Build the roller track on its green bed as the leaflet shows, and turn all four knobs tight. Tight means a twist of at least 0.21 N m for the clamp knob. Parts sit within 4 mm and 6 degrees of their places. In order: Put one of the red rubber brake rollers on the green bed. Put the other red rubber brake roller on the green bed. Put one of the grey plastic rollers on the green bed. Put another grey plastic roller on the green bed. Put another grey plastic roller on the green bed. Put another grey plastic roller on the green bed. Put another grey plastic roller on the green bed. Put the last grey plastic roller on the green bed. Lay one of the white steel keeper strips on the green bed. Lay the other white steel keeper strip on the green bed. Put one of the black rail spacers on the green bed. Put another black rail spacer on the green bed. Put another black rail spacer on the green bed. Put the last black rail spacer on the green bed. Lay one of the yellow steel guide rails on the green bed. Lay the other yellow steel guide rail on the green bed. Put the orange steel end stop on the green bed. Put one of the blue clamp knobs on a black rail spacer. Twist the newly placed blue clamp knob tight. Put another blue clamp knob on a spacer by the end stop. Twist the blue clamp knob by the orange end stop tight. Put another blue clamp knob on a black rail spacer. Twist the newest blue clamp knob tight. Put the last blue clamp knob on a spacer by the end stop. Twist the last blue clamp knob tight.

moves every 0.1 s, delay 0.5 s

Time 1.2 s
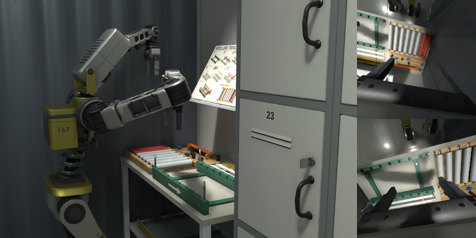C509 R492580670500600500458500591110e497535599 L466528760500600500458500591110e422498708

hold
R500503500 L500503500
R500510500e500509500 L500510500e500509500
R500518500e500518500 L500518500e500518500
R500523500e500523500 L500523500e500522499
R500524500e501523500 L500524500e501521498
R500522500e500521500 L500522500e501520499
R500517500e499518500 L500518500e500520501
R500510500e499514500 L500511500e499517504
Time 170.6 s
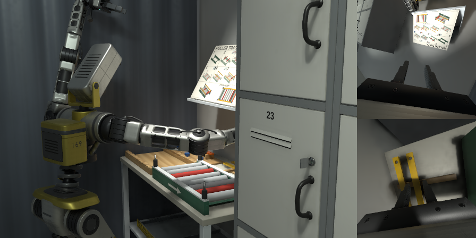C509 R596628633522596483410514458032e517584617 L437451720593528476522513597041e374503709

R487501530
R484502537
R482501541
R482501543
R483501540
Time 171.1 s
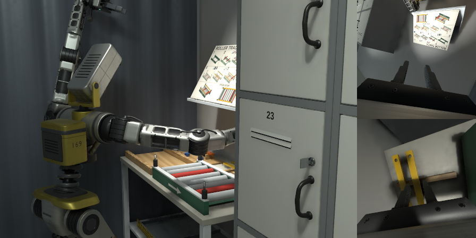C509 R595628636523596483410514458032e517585617 L437451720593528476522513597041e374503709

R486501533
R489500525
R494500516
R497501508
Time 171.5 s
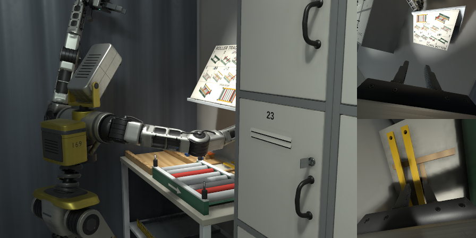C509 R589629651523596483410514458032e517587620 L437451720593528476522513597041e374503709

R499505502
R500510500
R500514500
R500515500
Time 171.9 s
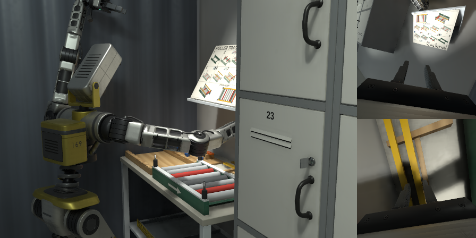C509 R583629665523596483410514458032e517588627 L437451720593528476521513597041e374503709

R500513500
R500509500
R500504500
hold
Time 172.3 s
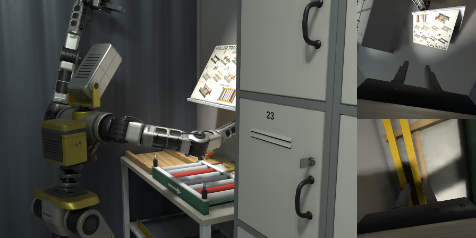C509 R582632668522596483410514458032e517590629 L437451720593528476522513597041e374503709

hold
R500500500500500500468
hold
hold
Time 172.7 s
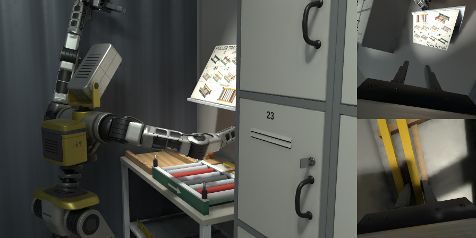C509 R582637668522596483410514458032e516591629 L437451720593528476522513597041e374503709

hold
R500499499500499500500
R498491497502498499500
R494482493504496498500
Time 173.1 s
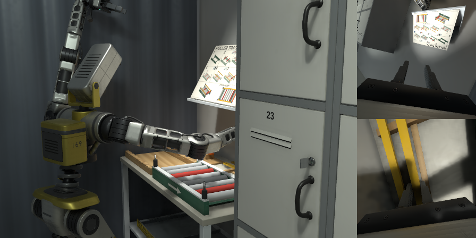C509 R582637668522596483410514458020e516591628 L437451720593528476522513597041e374503709

R484478485506489498500
R475476477506481498500
R468478471505476497500
R464481470503473497500
R463484470502471497500
R463485471501471497500
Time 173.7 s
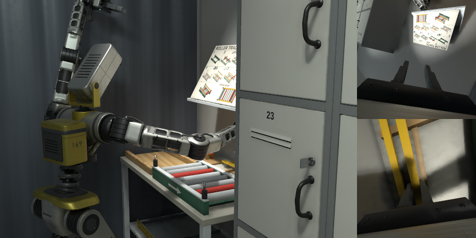C509 R581633666524596487412516456020e516591623 L437451720593528476522513597041e374503709

R463486473500472496500e463450455
R464487474500472496500
R466487476500472497500
R467488478499472497500
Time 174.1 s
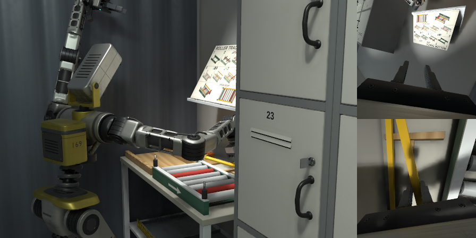C509 R566624653531595505437525426020e507578588 L437451720593528476522513597041e374503709

R469489481499472496500
R470488483499472496500
R472488486498472496500
R473490490498472496500e474504487
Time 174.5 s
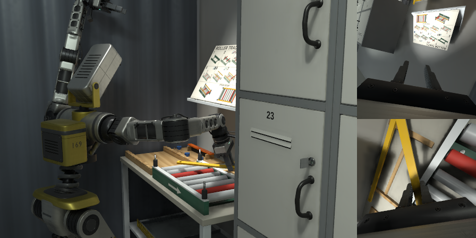C509 R550618641531593519475527407020e489558571 L437451720593528476522513597041e374503711

R475491493498472497500
R477491495498472497500
R479491497497471496500
R480492499497472496500
